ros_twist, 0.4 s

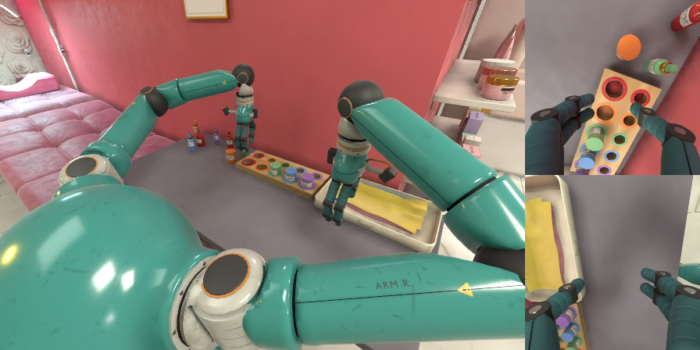R 426 -261 143, 9 -1 -100, -100 0 -9, 79, tips 0 -49 146, 12 47 146, -12 47 147. L 589 165 108, 0 0 -100, 95 31 0, 50, tips 0 34 146, 12 -33 147, -12 -33 147. Base. Camera -10 -379 503, 65 52 -55, 61 -79 -2

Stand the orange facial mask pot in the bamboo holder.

right_twist: {linear: {x: 0.000, y: 0.000, z: 0.000}, angular: {x: 0.00, y: 0.00, z: 0.00}}
right_gripper: {position: 0.079}
right_thumb: {thumb_x: 0.000, thumb_y: 0.000, thumb_z: 0.000}
right_index: {index_x: 0.000, index_y: 0.000, index_z: 0.000}
right_middle: {middle_x: 0.000, middle_y: 0.000, middle_z: 0.000}
left_twist: {linear: {x: -0.005, y: 0.124, z: -0.001}, angular: {x: -0.01, y: -0.01, z: 0.40}}
left_gripper: {position: 0.050}
left_thumb: {thumb_x: 0.000, thumb_y: 0.000, thumb_z: 0.000}
left_index: {index_x: 0.000, index_y: 0.000, index_z: 0.000}
left_middle: {middle_x: 0.000, middle_y: 0.000, middle_z: 0.000}
cmd_vel: {linear: {x: 0.000, y: 0.000}, angular: {z: 0.000}}
